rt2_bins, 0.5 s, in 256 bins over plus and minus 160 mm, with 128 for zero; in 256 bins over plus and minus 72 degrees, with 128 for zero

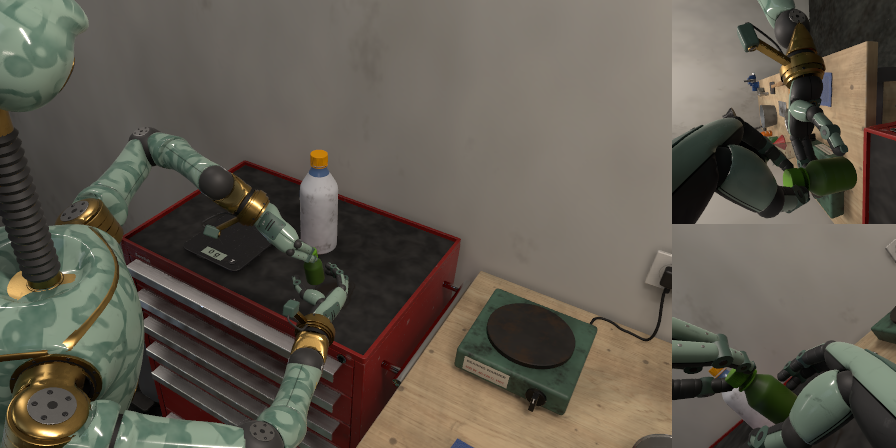R 431 176 173, -26 97 0, 97 26 0, 52, tips 13 7 104, 18 71 105, 3 72 105. L 421 180 219, 63 27 -73, -42 91 -3, 10, tips 13 -23 105, 13 -54 105, 5 -38 53. Camera 287 -627 867, 18 79 -58, 98 -21 2

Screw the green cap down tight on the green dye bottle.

0 128 128 128 128 128 128 90 128 128 128 128 128 128 128 128 128 129 128 128 128 128 128 255 128 128 128 128 128 128 128 128 128
